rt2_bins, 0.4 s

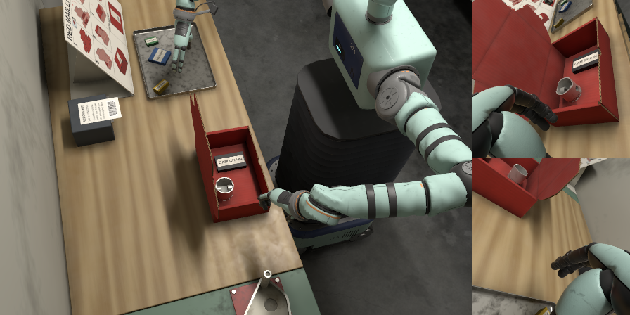R 537 -183 123, 1 3 -100, 51 86 3, 81, tips 12 -11 103, 18 89 104, 3 89 105. L 429 383 153, 0 0 -100, -61 79 0, 48, tips 13 -9 105, 18 -70 105, 3 -70 105. Base. Camera 731 837 1216, -19 -50 -85, -96 27 6

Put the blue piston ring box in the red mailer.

0 158 60 119 124 130 116 0 128 128 128 128 128 128 128 128 128 128 128 128 128 128 128 102 128 128 128 128 128 128 128 128 128 128 128 128
